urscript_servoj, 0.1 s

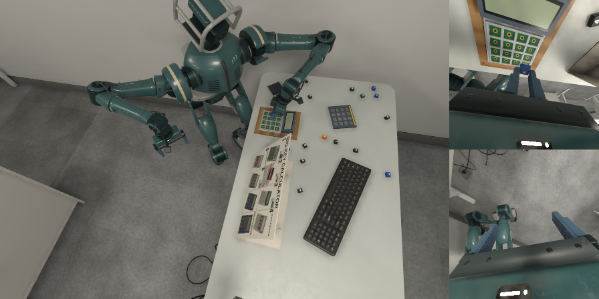R joints 26 113 -15 133 -67 85 -146, 277 -365 186, 0 0 -100, 0 -100 0, 110. L joints 90 58 -93 128 102 -73 -65, 330 140 94, -12 -32 -94, 75 -65 12, 19. Torso joints 268. Base. Camera 895 -316 1134, -45 13 -88, 49 87 -12
servoj([0.4457, 1.9636, -0.2649, 2.3234, -1.1726, 1.4772, -2.5453]) # right
rq_move(0) # right
servoj([1.5739, 1.0094, -1.6253, 2.2253, 1.7767, -1.2697, -1.1280]) # left
rq_move(210) # left
set_torso([0.268])
set_base([0.000, 0.000, 0.0000])

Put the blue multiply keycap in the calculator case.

servoj([0.4490, 1.9651, -0.2670, 2.3250, -1.1712, 1.4767, -2.5454]) # right
servoj([1.5287, 0.8868, -1.6505, 2.0544, 1.8343, -1.3310, -1.2290]) # left
rq_move(218) # left
set_base([0.000, 0.000, -0.0003])
